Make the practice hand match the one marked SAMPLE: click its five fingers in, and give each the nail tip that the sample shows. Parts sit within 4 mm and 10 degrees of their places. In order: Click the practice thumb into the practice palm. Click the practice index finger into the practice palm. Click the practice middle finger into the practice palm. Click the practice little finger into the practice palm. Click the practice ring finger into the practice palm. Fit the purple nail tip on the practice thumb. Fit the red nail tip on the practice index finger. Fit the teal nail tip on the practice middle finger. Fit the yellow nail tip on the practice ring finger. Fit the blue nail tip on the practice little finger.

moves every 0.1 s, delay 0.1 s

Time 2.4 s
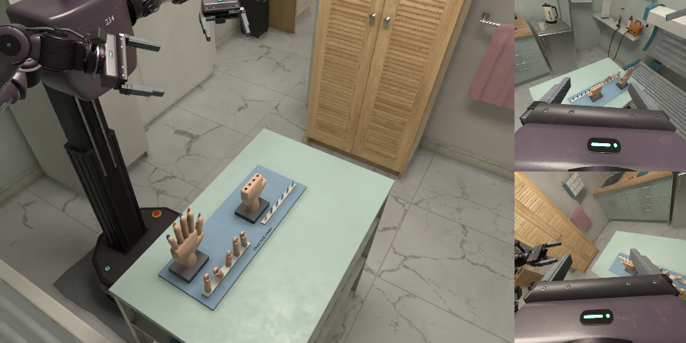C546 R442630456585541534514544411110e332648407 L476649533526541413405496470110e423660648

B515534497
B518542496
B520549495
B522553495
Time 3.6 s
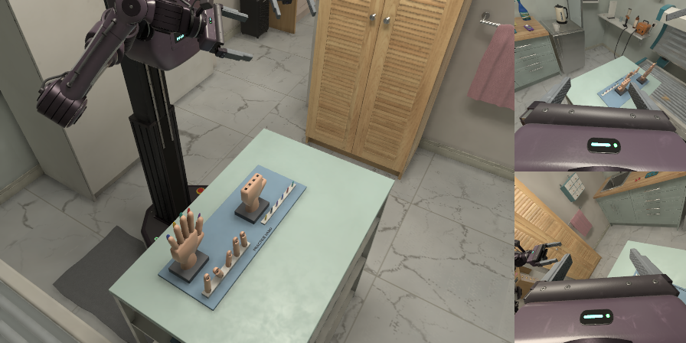C546 R493630495586541530510544411110e379648449 L531650570522541411404495474110e479660685

B508519498
B503509499
hold
hold
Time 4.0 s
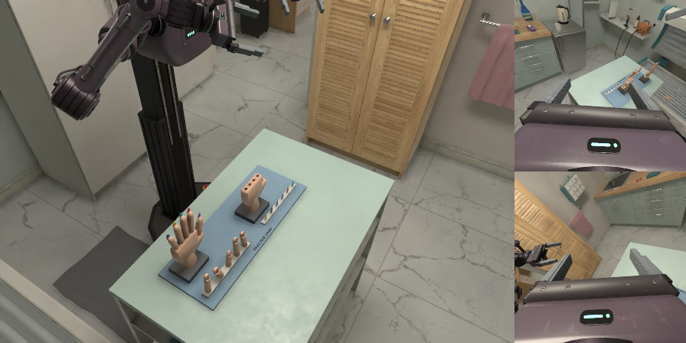C546 R499630499586541530510544411110e385648455 L537650574521541411403495475110e488660691

hold
hold
hold
hold
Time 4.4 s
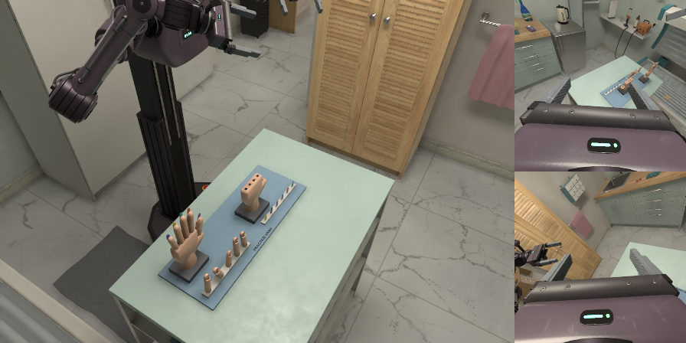C546 R498630498586541530510544411110e385649455 L536650573521541411403495474110e488660691

hold
hold
hold
R499507494499502501460
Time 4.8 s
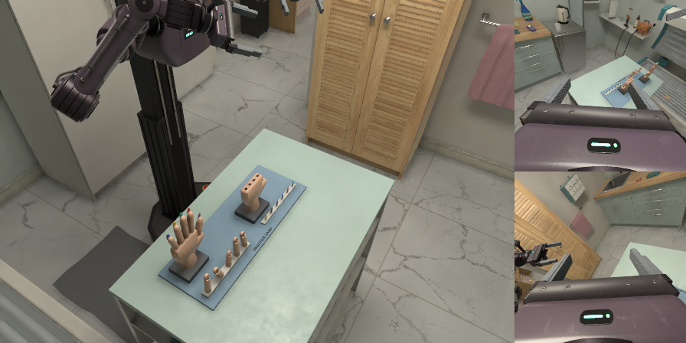C546 R498630499586541530510544411110e385648455 L536650574521541411403495475110e488660691

R503516486498504502460
R507528475497508504460
R508539466497512506500
R507546460496516507460
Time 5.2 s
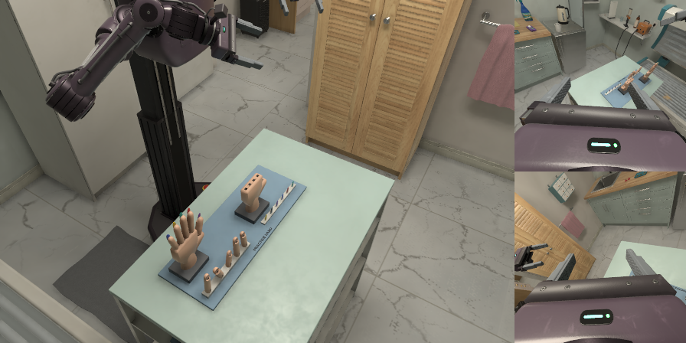C546 R501642488586547518497541409082e381649456 L536650574521541411403495474110e488660691

R504549458495519507460
R501550457496523508470
R497550456497526509500
R494550456497528509500
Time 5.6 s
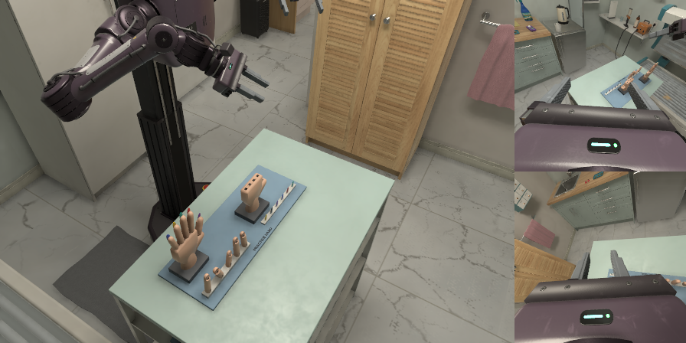C546 R502661472582556492468534412037e380649457 L536650574521541411403495474110e488660691

R490550457498530510500
R486550458499532510500e528513496
R484548460500532510500e530503494
R485539468502527509500e530497494
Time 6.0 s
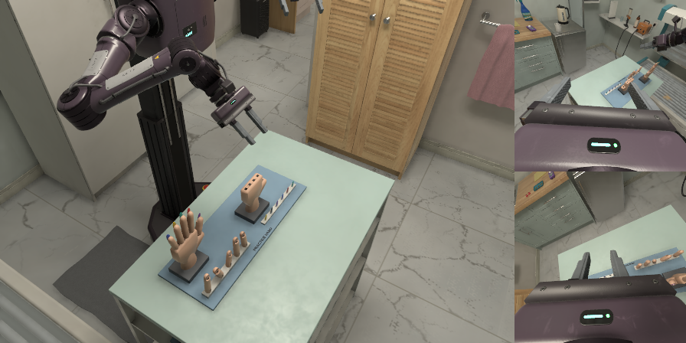C546 R498684453561567458428525436037e388655456 L536650574521541411403495474110e488660691

R488530476503521507500e526487495
R489526480502518506500e520477493
R488527480503519506500e523473494
R485533476505522506500e526477497
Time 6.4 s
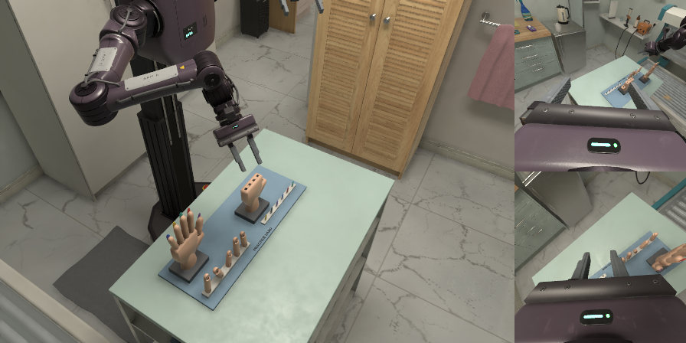C546 R492700440535575444407518467037e400647452 L536650574521541411403495474110e487660691

R482540472507525507500e528481498
R479545470509527507500e529486501
R478548469511529507500e532490502
R477550470512529505500e531493503
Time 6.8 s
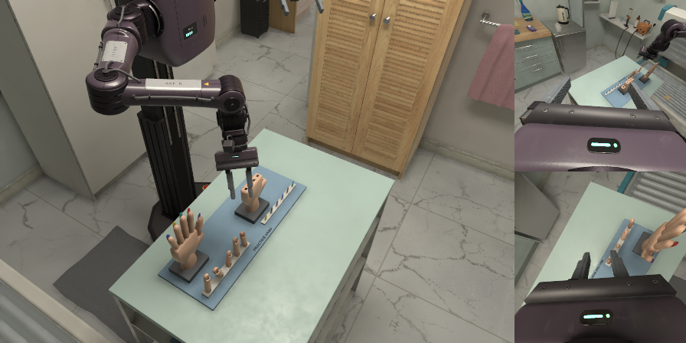C546 R484719427503585448401509509037e412640452 L536650574521541411403495474110e487660691

R478548471512527503500e528501505
R480544474511524501500e523512505
R483540479510522500500e521520506
R487530485507516499500e516516505
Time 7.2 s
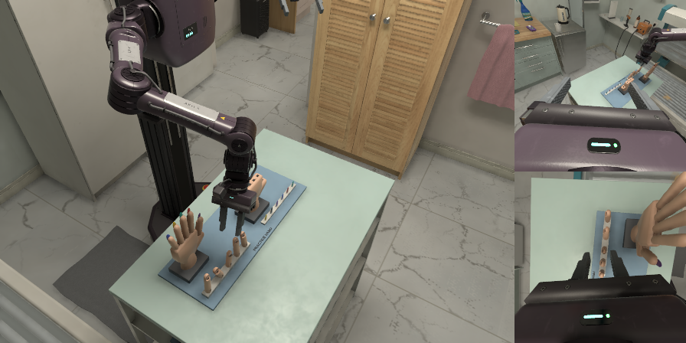C546 R477737416485592463409502542037e420642454 L536650574521541411403495474110e487660691

R491519490504510499500e512512504
R495508495502505499500
hold
R499499501500500500500
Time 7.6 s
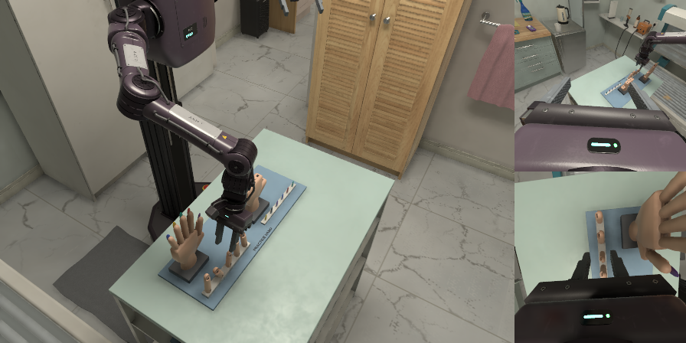C546 R474745412482594471416500555037e424647455 L536650574521541411403495474110e488660691

hold
hold
hold
hold
R498499501
